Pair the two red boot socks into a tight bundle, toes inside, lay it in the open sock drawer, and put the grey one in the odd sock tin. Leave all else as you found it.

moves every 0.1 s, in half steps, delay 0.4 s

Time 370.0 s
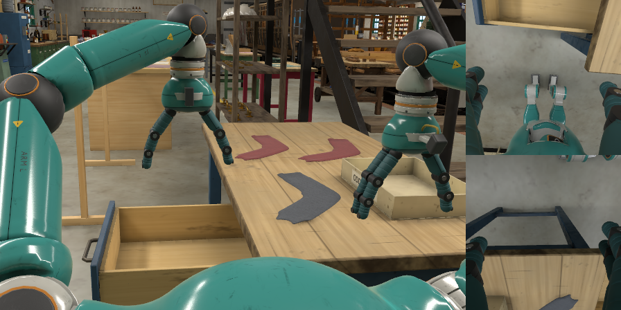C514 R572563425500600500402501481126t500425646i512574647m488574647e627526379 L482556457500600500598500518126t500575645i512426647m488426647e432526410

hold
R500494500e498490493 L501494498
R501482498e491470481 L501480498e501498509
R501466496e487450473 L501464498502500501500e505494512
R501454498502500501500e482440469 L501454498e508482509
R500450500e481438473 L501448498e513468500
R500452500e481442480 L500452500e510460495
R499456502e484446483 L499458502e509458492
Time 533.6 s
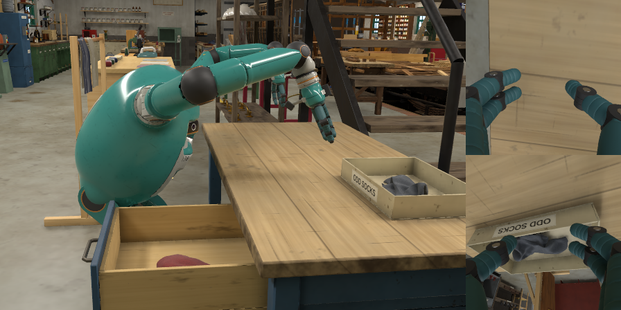C514 R567565567539591487515508599060t500461645i512538647m488537647e483532537 L555576780514599509522506403050t500534645i512467647m488467646e476530798

hold
hold
hold
hold
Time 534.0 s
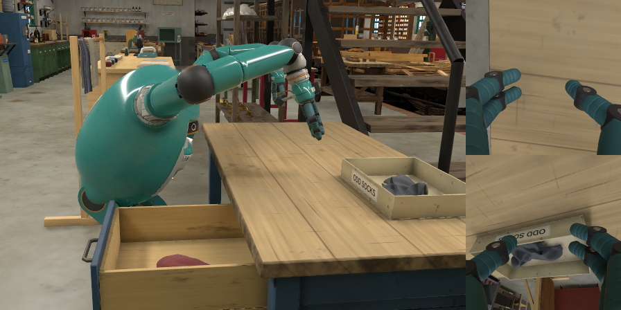C514 R561565570537592488515507599060t500461645i512538647m488537647e480531536 L555575780514599509522506403050t500534645i512467647m488467646e476530798

hold
hold
hold
hold
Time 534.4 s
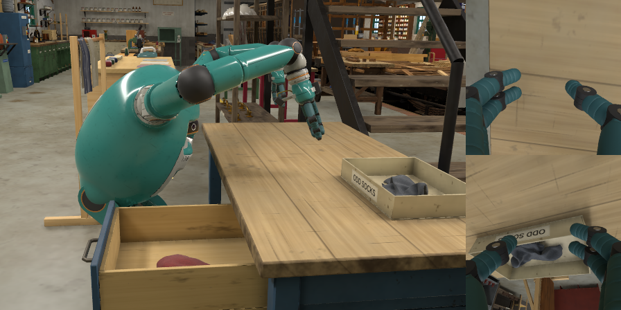C514 R561565570537592488515507599060t500461645i512538647m488537647e481531536 L555575780514599509522506403050t500534645i512467647m488467646e476530798

hold
hold
hold
hold
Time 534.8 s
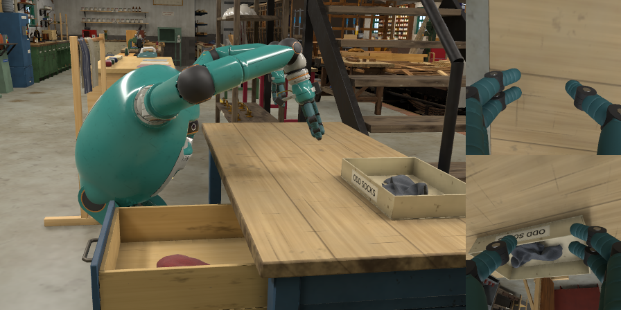C514 R561565570537592488515507599060t500461645i512538647m488537647e481531536 L555575780514599509522506403050t500534645i512467647m488467646e476530798

done
